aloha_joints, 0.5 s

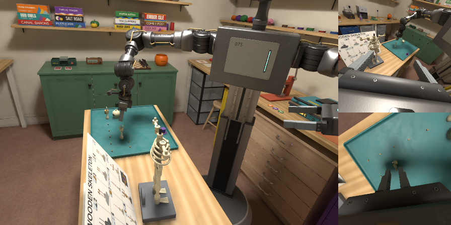R joints 76 81 -108 104 -58 -19 -12, 359 -585 147, 9 -14 -99, -85 -53 0, 22. L joints 86 56 -87 97 -30 52 -116, 526 183 467, -13 -95 -28, -99 13 0, 110. Torso joints 875. Base. Camera 1179 77 726, -81 -36 -45, -44 89 8
[1.497, 0.974, -1.514, 1.692, -0.528, 0.910, -2.021, 1.00, 1.322, 1.415, -1.877, 1.822, -1.010, -0.335, -0.202, 0.20, 0.875, 0.000, 0.000, 0.000]

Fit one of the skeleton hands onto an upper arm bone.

[1.497, 0.974, -1.514, 1.692, -0.528, 0.910, -2.021, 1.00, 1.265, 1.413, -1.896, 1.793, -0.888, -0.331, -0.459, 0.20, 0.875, 0.000, 0.000, 0.000]
